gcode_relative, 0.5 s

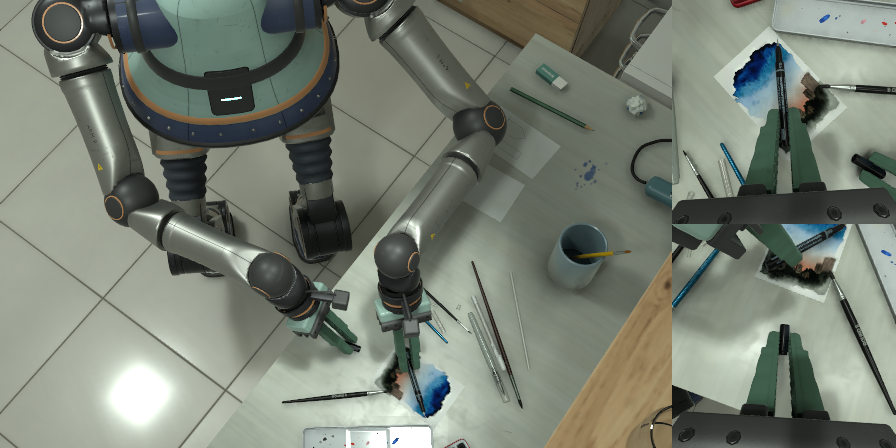R 532 135 19, 26 46 -85, 87 -49 0, 10. L 581 230 18, 47 5 -88, 11 -99 0, 9. Camera 1041 60 1573, -42 5 -90, 15 99 -1

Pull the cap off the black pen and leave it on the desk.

T1 G91 G1 X0.0 Y0.1 Z3.0 A0.0 B0.0 C0.0 S27.9
T2 G91 G1 X-0.2 Y-0.4 Z-2.7 A0.0 B-0.1 C0.0 S22.1
